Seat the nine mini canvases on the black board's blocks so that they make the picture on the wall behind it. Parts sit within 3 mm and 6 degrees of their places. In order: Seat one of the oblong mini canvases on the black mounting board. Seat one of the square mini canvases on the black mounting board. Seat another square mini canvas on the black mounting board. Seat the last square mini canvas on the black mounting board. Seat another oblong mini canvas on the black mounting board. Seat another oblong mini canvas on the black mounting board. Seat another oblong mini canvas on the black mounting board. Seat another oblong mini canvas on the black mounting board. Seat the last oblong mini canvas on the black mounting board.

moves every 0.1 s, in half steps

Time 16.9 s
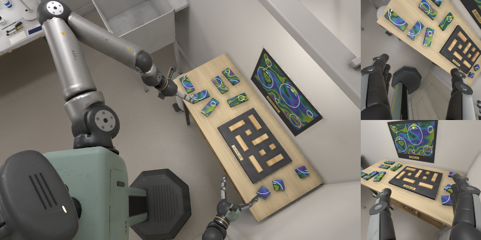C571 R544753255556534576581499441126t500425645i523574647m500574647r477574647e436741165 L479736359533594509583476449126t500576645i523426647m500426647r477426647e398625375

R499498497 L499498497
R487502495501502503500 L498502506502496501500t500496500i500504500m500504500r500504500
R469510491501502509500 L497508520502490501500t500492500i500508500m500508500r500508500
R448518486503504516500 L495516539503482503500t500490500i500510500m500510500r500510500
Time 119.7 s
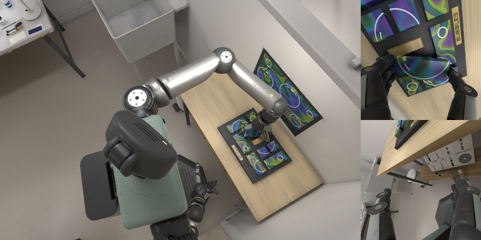C571 R509807276524553582550565443126t500425645i523574647m500574647r477574647e433744176 L576787327491599494401491491109t500565646i523438647m500438647r477438647e527685368

L531506473500464500500e516518467
L529504472498464499500e517516470
L526506475500466500500
L524504479500470500500
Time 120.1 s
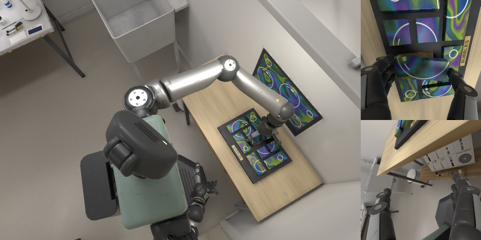C571 R509807276524553582550565443126t500425645i523574647m500574647r477574647e433744176 L582789322492599492406490468109t500565646i523438647m500438647r477438647e530689361

L516502484500480500500
L507500492501488498500
L504500495501494498500
L501500498500496500500
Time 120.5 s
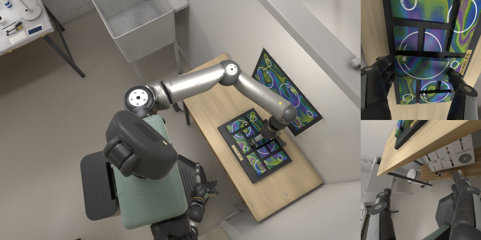C571 R509807276524553582550566443126t500425645i523574647m500574647r477574647e433744176 L586790319493599491411490455109t500565646i523438647m500438647r477438647e531691359

L498498499
hold
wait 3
L497498501
L497498503
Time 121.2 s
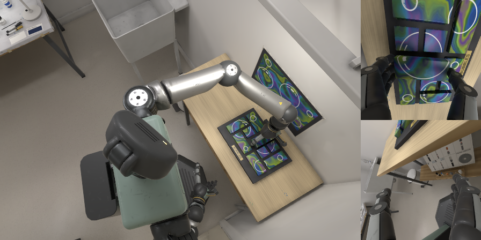C571 R509807276524553582550566443126t500425645i523574647m500574647r477574647e433744176 L586790319493599491412490454109t500565646i523438647m500438647r477438647e531691358

hold
hold
hold
L496506505498500499500
L496514511t500492502i500504501m500504501r500504501
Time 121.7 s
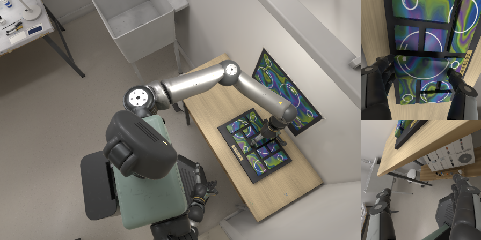C571 R509807276524553582550566443126t500425645i523574647m500574647r477574647e433744176 L586790320493599491412490454109t500565646i523438647m500438647r477438647e531691359

L497520509498498499500t500497500i500502500m500501500r500501500
L497520503t500501500i500499500m500499500r500499500
L497516501
L498510499i500499500m500499500r500499500
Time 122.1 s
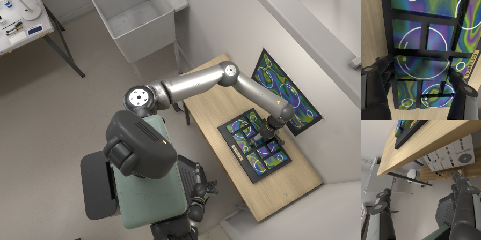C571 R509807276524553582550565443126t500425645i523574647m500574647r477574647e433744176 L585795321494599490412489453113t500567645i523437647m500437647r477437647e530694359

L498508499t500501500i500499500m500499500r500499500
Lt500503500i500497500m500497500r500497500
L497502501t500504500i500496500m500497500r500497500
Lt500502500m500497500r500497500
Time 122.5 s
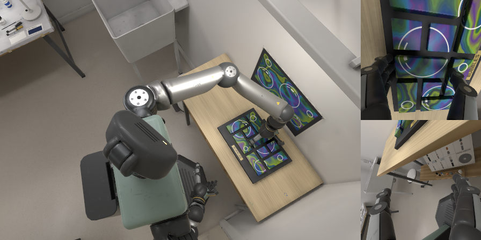C571 R509807276524553582550566443126t500425645i523574647m500574647r477574647e433744176 L585796321494599490412489453118t500570645i523434647m500434647r477434647e530695359

hold
Lt500499500r500499500
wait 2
L498480499
L497462503
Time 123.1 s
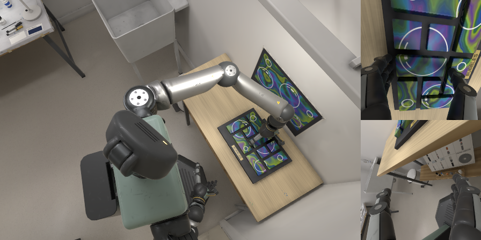C571 R509807276524553582550566443126t500425645i523574647m500574647r477574647e433744176 L586794321494599490412490453120t500570645i523432647m500432646r477432647e530694359

L491450520
L484444541
L475444566e473462559
L470450581e465458564
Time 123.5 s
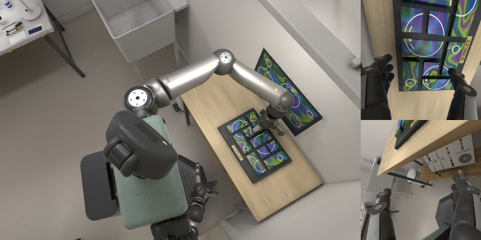C571 R509807276524552582550566443126t500425645i523574647m500574647r477574647e433744176 L582782332494599490412490453120t500570645i523432647m500432646r477432647e526687369

L469454589
L470458587
L469460584e458468553
L471462579e462456544
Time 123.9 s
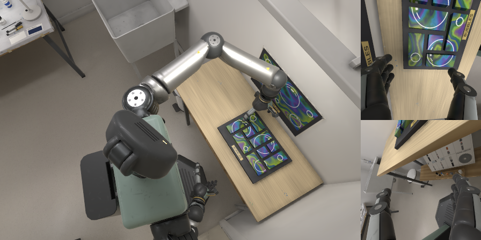C571 R509807276524553582550566443126t500425645i523574647m500574647r477574647e433744176 L576775348494599490412490453120t500570645i523432647m500432646r477432647e517679383

L477470560
L486478542
L490488524
L496492511
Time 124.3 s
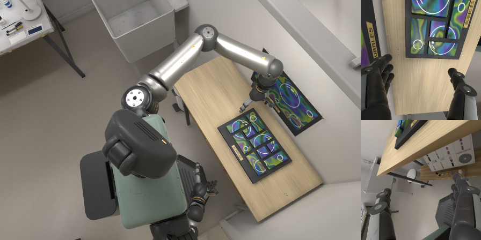C571 R509807276524553582550565443126t500425645i523574647m500574647r477574647e433744176 L573770359494599489412489454120t500570645i523432647m500432646r477432647e512675388

hold
hold
hold
hold
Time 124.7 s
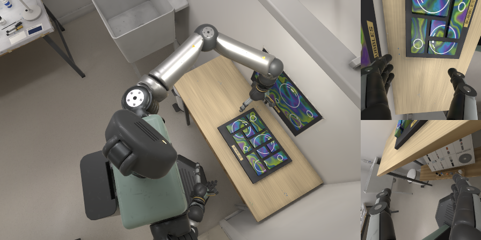C571 R509807276524553582550565443126t500425645i523574647m500574647r477574647e433743176 L573770359494599490412489453120t500570645i523432647m500432646r477432647e512675388

hold
L499498497
hold
hold
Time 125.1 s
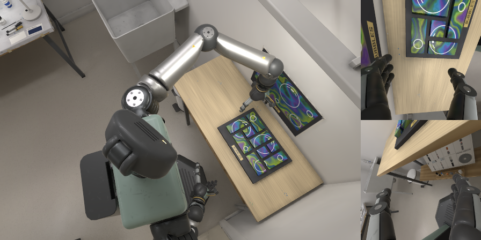C571 R509807276524553582550565443126t500425645i523574647m500574647r477574647e433743176 L573770359494599490412489453120t500570645i523432647m500432646r477432647e512675388

hold
hold
hold
hold
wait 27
done
